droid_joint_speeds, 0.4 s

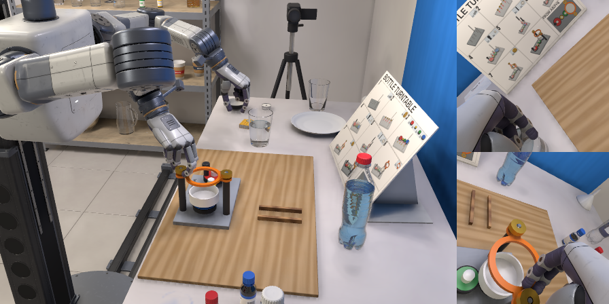R joints 107 15 -114 134 70 -97 151, 382 -70 144, 0 0 -100, 84 -54 0, 27, tips 16 25 124, 24 66 125, 7 68 125, -10 43 56, -22 42 51. L joints 58 81 -63 129 57 -61 46, 470 309 152, 0 0 -100, -99 14 0, 14, tips 15 -26 124, 15 -68 126, 6 -43 74, -9 -40 66, -21 -39 59. Torso joints 645. Camera 632 -1004 689, -13 88 -46, 99 14 0

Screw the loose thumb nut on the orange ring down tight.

[0.28, 0.76, -0.48, 0.33, -1.06, 1.43, -1.94, 0.64, 0.001, 0.001, 0.000, -0.001, 0.002, 0.000, 0.000, 0.003, 0.000, 0.000, -0.003, 0.014, 0.000, -0.005, 0.015, 0.00, 0.00, 0.00, 0.00, 0.01, 0.00, 0.00, 0.85, 0.000, 0.000, 0.000, 0.000, 0.000, 0.000, 0.000, 0.000, 0.000, 0.000, 0.000, 0.000, 0.000, 0.000, 0.000, -0.002]
